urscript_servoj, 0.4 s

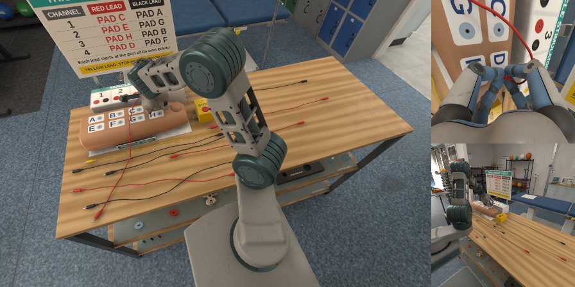R joints 17 -59 23 106 23 24 73, 656 183 937, 54 0 -84, 59 -71 38, 6, tips 0 -9 154, 16 0 156, 0 15 156, -9 0 155. Torso joints 566. Base. Head -18 56. Camera 6 140 1526, 54 -17 -83, -31 -95 0
servoj([0.2924, -1.0334, 0.4023, 1.8488, 0.4101, 0.4182, 1.2781])
rq_move(246)
set_thumb([0.000, -0.009, 0.154])
set_index([0.016, 0.000, 0.156])
set_middle([0.000, 0.015, 0.156])
set_ring([-0.009, 0.000, 0.155])
set_torso([0.566])
set_base([0.000, 0.000, 0.0000])
set_head([-0.3161, 0.9745])

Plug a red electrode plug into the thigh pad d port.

servoj([0.2879, -1.0230, 0.3987, 1.8357, 0.4096, 0.4427, 1.2644])
rq_move(255)
set_thumb([0.000, 0.002, 0.147])
set_index([-0.007, 0.000, 0.141])
set_middle([0.000, -0.009, 0.141])
set_ring([0.011, 0.000, 0.141])
set_base([0.000, 0.000, -0.0002])
set_head([-0.3143, 0.9741])
